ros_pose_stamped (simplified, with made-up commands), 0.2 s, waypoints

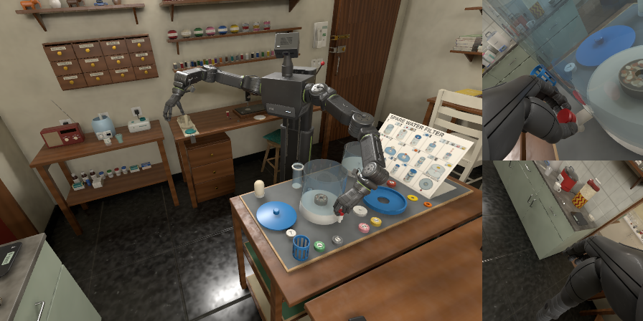R 612 -354 1132, 1 0 -100, 100 0 1, 81, tips 13 -10 103, 18 89 104, 3 90 105, -11 90 102, -24 88 86. L 540 533 864, -2 -10 -99, -88 48 -3, 19, tips 14 -22 104, 19 -52 105, 4 -55 104, -9 -36 47, -19 -35 43. Base. Camera 1333 707 1570, -65 -56 -52, -62 78 -7
right_pose: {position: {x: 0.6121, y: -0.3544, z: 1.1321}, orientation: {x: 0.707, y: 0.708, z: 0.002, w: 0.004}}
right_gripper: {position: 0.0806}
right_thumb: {thumb_x: 0.0125, thumb_y: -0.0104, thumb_z: 0.1033}
right_index: {index_x: 0.0177, index_y: 0.0890, index_z: 0.1043}
right_middle: {middle_x: 0.0033, middle_y: 0.0896, middle_z: 0.1053}
right_ring: {ring_x: -0.0105, ring_y: 0.0899, ring_z: 0.1022}
right_little: {little_x: -0.0237, little_y: 0.0878, little_z: 0.0858}
left_pose: {position: {x: 0.5405, y: 0.5333, z: 0.8644}, orientation: {x: 0.508, y: -0.860, z: 0.039, w: 0.036}}
left_gripper: {position: 0.0188}
left_thumb: {thumb_x: 0.0143, thumb_y: -0.0223, thumb_z: 0.1042}
left_index: {index_x: 0.0194, index_y: -0.0525, index_z: 0.1048}
left_middle: {middle_x: 0.0042, middle_y: -0.0549, middle_z: 0.1043}
left_ring: {ring_x: -0.0088, ring_y: -0.0357, ring_z: 0.0469}
left_little: {little_x: -0.0189, little_y: -0.0348, little_z: 0.0427}
base: {forward: 0.0000, left: 0.0000, turn_left: 0.000}

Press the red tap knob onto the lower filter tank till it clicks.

right_pose: {position: {x: 0.6112, y: -0.3542, z: 1.1330}, orientation: {x: 0.707, y: 0.708, z: 0.003, w: 0.004}}
left_pose: {position: {x: 0.5405, y: 0.5346, z: 0.8682}, orientation: {x: 0.508, y: -0.860, z: 0.039, w: 0.035}}
left_gripper: {position: 0.0215}
left_thumb: {thumb_x: 0.0133, thumb_y: -0.0213, thumb_z: 0.1032}
left_index: {index_x: 0.0184, index_y: -0.0555, index_z: 0.1048}
left_middle: {middle_x: 0.0042, middle_y: -0.0579, middle_z: 0.1043}
left_ring: {ring_x: -0.0089, ring_y: -0.0359, ring_z: 0.0467}
left_little: {little_x: -0.0186, little_y: -0.0349, little_z: 0.0426}
base: {forward: -0.0001, left: 0.0001, turn_left: 0.000}
